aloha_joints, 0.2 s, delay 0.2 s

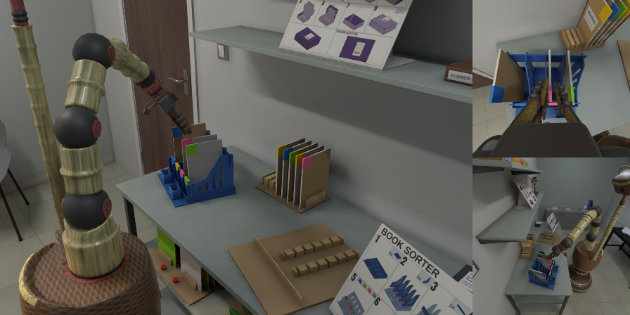R joints -57 7 27 85 -38 53 79, 494 458 271, 53 -8 -84, -4 -100 8, 16. Torso joints 120. Base. Camera -27 -1064 917, 40 81 -44, 90 -44 -1
[-0.987, 0.126, 0.475, 1.479, -0.661, 0.917, 1.377, 0.12, 0.120, 0.000, 0.000, 0.000]

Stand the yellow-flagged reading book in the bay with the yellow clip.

[-0.810, 0.087, 0.468, 1.510, -0.615, 0.797, 1.186, 0.13, 0.120, 0.000, 0.000, 0.000]
